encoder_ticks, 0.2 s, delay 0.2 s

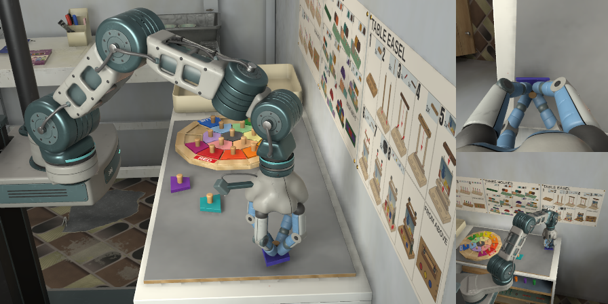R joints 64 -39 40 78 0 62 -77, 555 -346 50, 0 0 -100, 61 79 0, 7, tips 0 -12 157, 14 0 157, 0 14 157, -12 0 157. Torso joints 522. Base. Camera 490 -1137 655, -2 89 -46, 100 1 -3
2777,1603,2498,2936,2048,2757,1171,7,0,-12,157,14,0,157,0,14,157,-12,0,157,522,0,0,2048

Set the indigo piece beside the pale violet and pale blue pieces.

2783,1528,2368,3051,2043,2776,1281,0,0,0,150,-5,0,146,0,-6,145,7,0,145,522,0,0,2048
